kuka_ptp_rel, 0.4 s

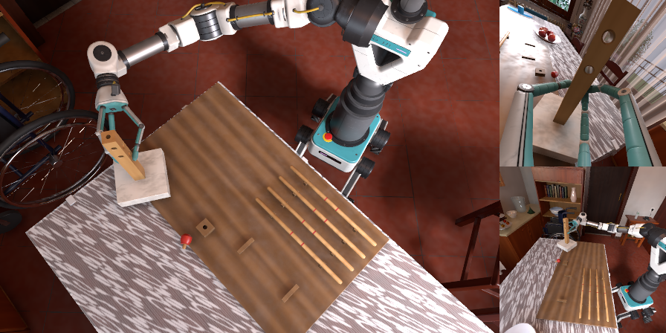R joints 44 62 -12 62 -52 67 -162, 737 -469 176, 69 68 -27, 69 -72 -6, 19, tips 0 -32 198, 7 6 196, -2 7 196. Torso joints 187. Base. Camera 875 24 1083, -31 -19 -93, -53 85 0

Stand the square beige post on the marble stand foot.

PTP_REL {A1 -0.08, A2 0.02, A3 0.04, A4 0.15, A5 -0.01, A6 -0.09, A7 0.07}
GRIP(21.3)
SET_thumb({thumb_x 0.0, thumb_y -47.3, thumb_z 17.9})
SET_index({index_x 15.6, index_y 29.8, index_z 13.1})
SET_middle({middle_x -12.8, middle_y 32.8, middle_z 13.2})
